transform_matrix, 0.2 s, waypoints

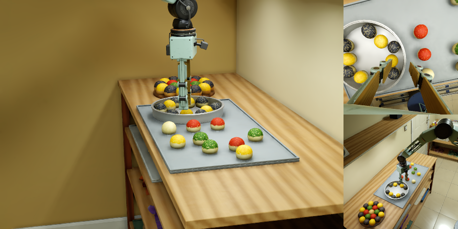R 939 150 96, 1 0 -100, -35 -94 0, 59. Base. Camera 521 -1830 630, 18 94 -28, 98 -19 -2
matrix: 0.936 -0.353 0.006 0.939 -0.353 -0.936 -0.002 0.150 0.007 -0.001 -1.000 0.096; gripper: 0.059
base: 0.000 0.000 0.000

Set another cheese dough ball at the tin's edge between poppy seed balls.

matrix: 0.878 -0.478 -0.003 0.924 -0.478 -0.878 -0.001 0.102 -0.002 0.002 -1.000 0.097; gripper: 0.064
